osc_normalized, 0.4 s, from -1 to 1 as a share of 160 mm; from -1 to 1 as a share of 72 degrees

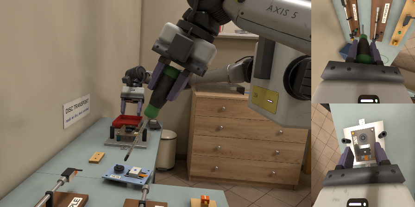R 575 -102 119, 3 57 -82, 100 -6 0, 56. L 453 415 293, 42 -3 -91, -87 29 -41, 29. Base. Camera 461 836 350, 1 -98 -20, -100 -3 5

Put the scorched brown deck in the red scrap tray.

[0.000, 0.001, -0.088, 0.000, 0.000, 0.000, -0.18, 0.000, 0.000, 0.000, 0.000, 0.000, 0.000, 0.99, 0.000, 0.000, 0.000]
